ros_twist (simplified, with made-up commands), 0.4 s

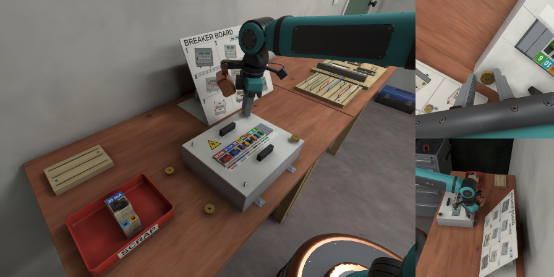R 615 -216 85, -1 0 -100, -45 89 0, 33. Base. Camera 489 373 460, 31 -69 -66, -90 -43 3

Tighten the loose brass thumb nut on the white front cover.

twist: {linear: {x: -0.007, y: 0.011, z: 0.001}, angular: {x: 0.00, y: 0.00, z: 0.00}}
gripper: {position: 0.033}
cmd_vel: {linear: {x: 0.000, y: 0.000}, angular: {z: 0.000}}
